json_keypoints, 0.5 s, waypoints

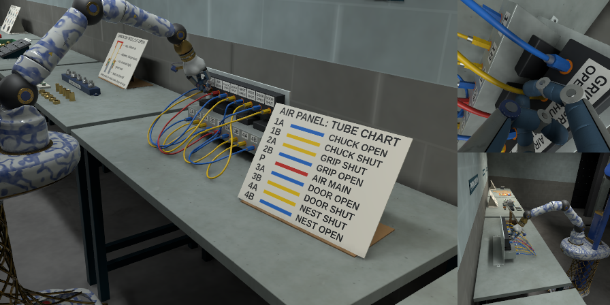R 745 26 196, 51 -1 -86, 86 0 51, 21, tips 0 28 100, 9 -11 138, -9 -11 138. Base. Camera -236 -1452 609, 56 75 -36, 81 -59 2
{"arm": {"points": [684.4, 27.2, 299.3, 727.5, 26.1, 185.4, 763.2, 26.1, 206.5], "thumb": [0.0, 28.0, 100.4], "index": [8.7, -10.9, 138.4], "middle": [-8.7, -11.3, 138.4]}, "base": [0.0, 0.0, 0.000]}

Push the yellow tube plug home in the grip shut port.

{"arm": {"points": [669.4, 26.9, 294.4, 715.1, 25.7, 181.8, 747.6, 25.7, 201.4], "thumb": [0.0, 27.9, 100.5], "index": [-12.1, -0.5, 130.5], "middle": [11.1, -2.6, 131.2]}, "base": [0.3, 0.0, 0.000]}
